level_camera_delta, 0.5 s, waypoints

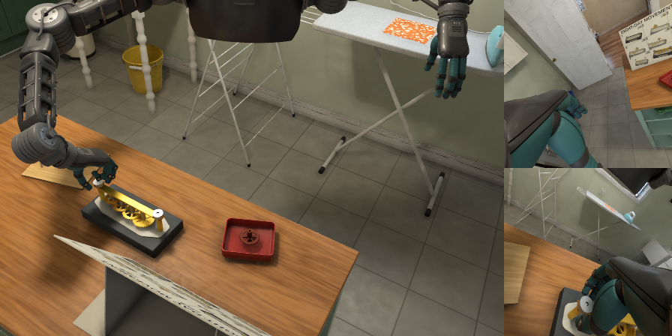R -376 803 799, 0 100 1, 75 -1 66, 33, tips 15 23 124, 24 71 125, 6 71 125, -10 40 66. L 452 528 895, 0 100 0, 3 0 100, 96, tips 15 12 123, 21 -106 124, 4 -106 125, -13 -107 122. Base. Camera 906, 2 68 73, 100 -3 0

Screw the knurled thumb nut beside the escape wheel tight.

R501458503500444500509t500494500i500506500m500507500r500500500 B500500500
